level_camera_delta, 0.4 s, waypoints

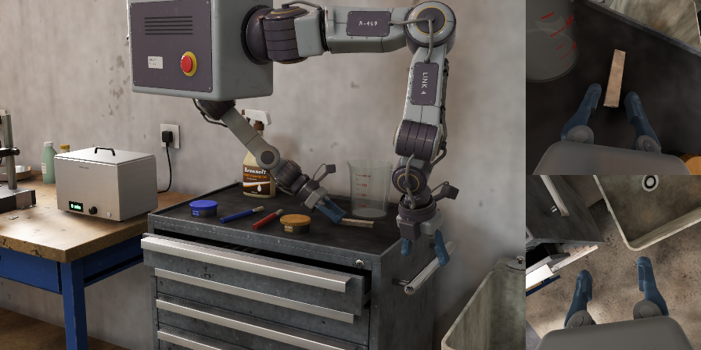R 310 415 1167, 24 94 25, 72 0 -69, 64. L 200 475 1633, 75 59 -31, -38 0 -92, 34. Base. Camera 603, 0 22 98, 100 0 0

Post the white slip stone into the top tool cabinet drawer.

R500500500500500500500 L500501500500501500466 B500500500
